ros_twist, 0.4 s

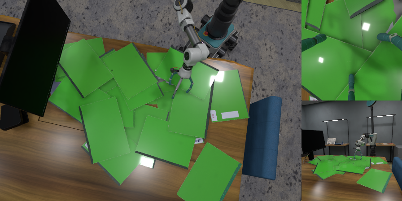R 794 131 39, 45 13 -88, -86 -19 -47, 125, tips 0 -69 200, 60 34 200, -60 34 200. Base. Camera 1224 271 1418, -19 -16 -97, -66 75 1

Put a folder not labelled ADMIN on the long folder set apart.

twist: {linear: {x: -0.141, y: -0.030, z: -0.002}, angular: {x: 0.00, y: 0.00, z: 0.00}}
gripper: {position: 0.126}
thumb: {thumb_x: 0.000, thumb_y: 0.000, thumb_z: 0.000}
index: {index_x: 0.000, index_y: 0.000, index_z: 0.000}
middle: {middle_x: 0.000, middle_y: 0.000, middle_z: 0.000}
cmd_vel: {linear: {x: 0.000, y: 0.000}, angular: {z: 0.000}}
